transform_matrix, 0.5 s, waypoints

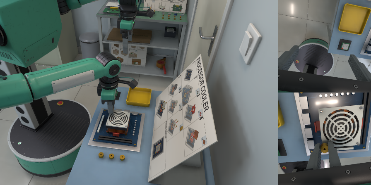R 608 -174 78, 1 0 -100, 35 -94 1, 16. L 559 94 225, 0 0 -100, 26 -97 0, 110. Camera 909 -684 675, -26 71 -66, 93 37 4
right matrix: 0.938 0.346 0.010 0.608 0.346 -0.938 -0.003 -0.174 0.008 0.007 -1.000 0.078; gripper: 0.016
left matrix: 0.966 0.258 -0.005 0.559 0.258 -0.966 -0.002 0.094 -0.005 0.001 -1.000 0.225; gripper: 0.110

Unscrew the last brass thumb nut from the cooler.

right matrix: 0.781 0.624 0.004 0.609 0.624 -0.781 -0.006 -0.173 0.000 0.008 -1.000 0.077; gripper: 0.009
left matrix: 0.966 0.258 -0.005 0.560 0.258 -0.966 -0.002 0.094 -0.005 0.001 -1.000 0.225
